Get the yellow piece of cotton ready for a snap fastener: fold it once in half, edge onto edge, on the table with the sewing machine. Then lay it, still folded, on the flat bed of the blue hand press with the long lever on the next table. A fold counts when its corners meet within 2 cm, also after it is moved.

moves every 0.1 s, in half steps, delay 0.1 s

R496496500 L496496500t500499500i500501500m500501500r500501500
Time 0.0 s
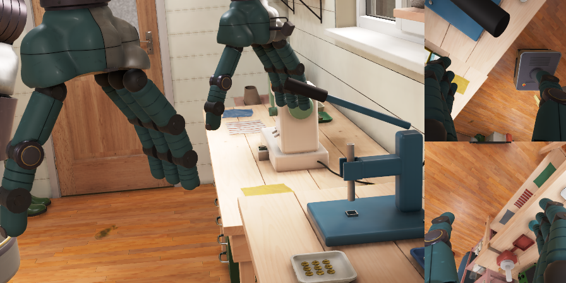C516 R458566438499600500578501563202t500381732i537616735m500616735r463616735e362432473 L519574581500600500423500436202t500620732i537383734m500383734r463383734e438411608

L498498510500496500500t500494500i500506500m500506500r500506500
L501500526500488500500t500488500i500512500m500512500r500512500
L503502550500478500500t500489500i500512500m500512500r500512500
L504504566500470500500t500491500i500511500m500511500r500511500
L506508582500462498500t500493500i500511500m500511500r500511500
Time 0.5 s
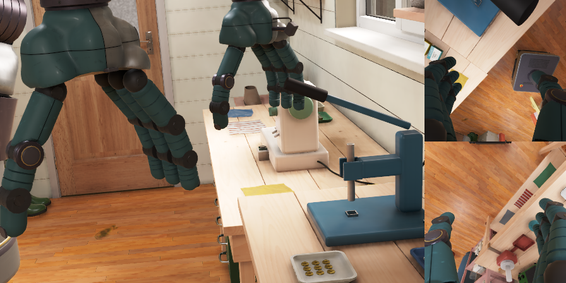C516 R458566438499600500578501563202t500381732i537616735m500616735r463616735e362432473 L519575588500600501430500428183t500608732i537396735m500396735r463396735e439412608

L508512596500456498500t500494500i500511500m500511500r500511500
L508514600500452500500t500494500i500511500m500511500r500511500
L510518602500450500500t500493500i500511500m500511500r500511500
L510520600502448498500t500492500i500511500m500511500r500511500
L508522600502448498500t500491499i500511500m500511500r500511500
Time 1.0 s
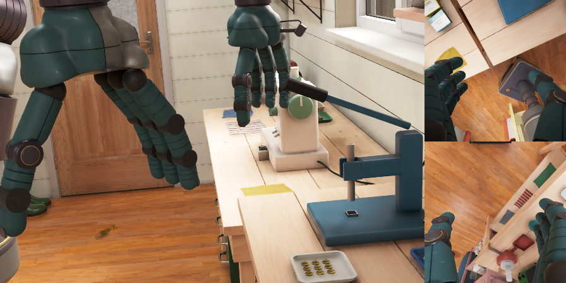C516 R458566438499600500578501563202t500381732i537616735m500616735r463616735e362432473 L522579612499600500465499406156t500598733i537414735m500414735r463414735e441414612

L508524598502446498500t500490499i500511500m500511500r500511500
L508528596502446498500t500490499i500512500m500512500r500512500
L508532594502446498500t500490500i500512500m500512500r500512500
L508536594502444498500t500490500i500512500m500512500r500512500
L508538590502442498500t500489500i500505500m500505500r500505500
